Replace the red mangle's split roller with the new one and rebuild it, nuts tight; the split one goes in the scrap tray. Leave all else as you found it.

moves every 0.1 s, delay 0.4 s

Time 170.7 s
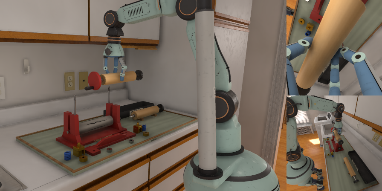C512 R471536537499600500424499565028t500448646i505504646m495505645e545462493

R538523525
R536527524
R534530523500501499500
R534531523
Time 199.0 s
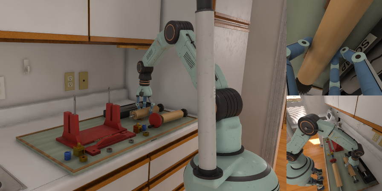C512 R504592598500600500424500565027t500448646i504504645m495504645e537484532

R500491499
R500487500
R500483500
R500481500
R500484500
R500490500
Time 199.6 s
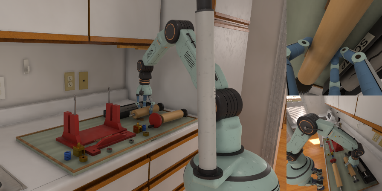C512 R503589598500600500424500565027t500448646i504504645m495504645e538483531

hold
hold
hold
hold
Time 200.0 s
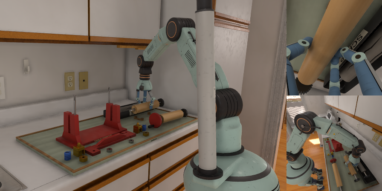C512 R503583598500600500424500565027t500448646i504504645m495504645e539481529

hold
R500500500
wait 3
R500495494
R500491488
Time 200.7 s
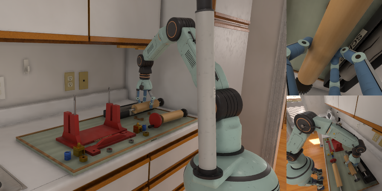C512 R503583598500600500424500565027t500448646i504504645m495504645e539481529

R499483478
R499477469
R499472463
R499469458
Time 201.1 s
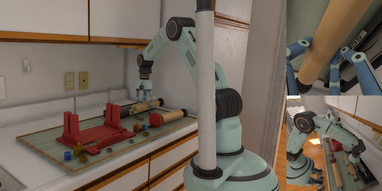C512 R503581595500600500424500565027t500448646i504504645m495504645e539479527

R499467457
R498467456
R498468456
R498468456
